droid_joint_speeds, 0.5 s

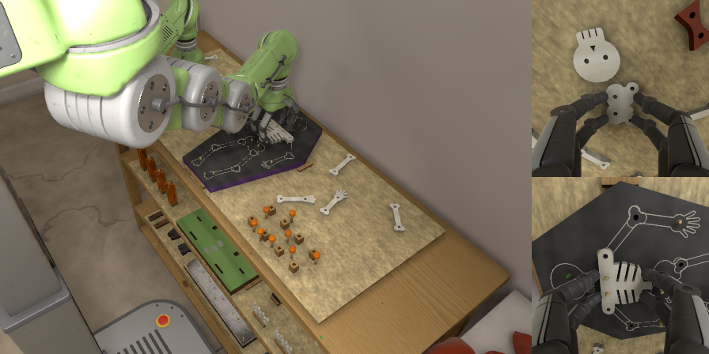R joints -32 56 -17 48 147 105 -3, 571 105 45, 0 -1 -100, -100 -2 0, 56, tips 18 -35 146, 18 37 146, -18 36 146, -18 -36 146. L joints 27 12 15 75 134 128 61, 485 403 36, 0 0 -100, -70 72 0, 34, tips 18 25 147, 18 -25 147, -18 -25 146, -18 25 146. Torso joints 819. Base. Camera -52 -669 893, 42 55 -72, 80 -60 2

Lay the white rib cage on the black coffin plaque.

[0.00, 0.00, 0.00, 0.00, 0.00, 0.00, 0.00, 0.49, 0.000, -0.014, 0.001, 0.000, 0.018, 0.001, 0.000, 0.018, 0.001, 0.000, -0.018, 0.002, 0.00, 0.00, 0.00, 0.00, 0.00, 0.00, 0.00, 0.73, 0.000, 0.000, 0.000, 0.000, 0.000, 0.000, 0.000, 0.000, 0.000, 0.000, 0.000, 0.000, 0.000, 0.000, 0.000, 0.000]
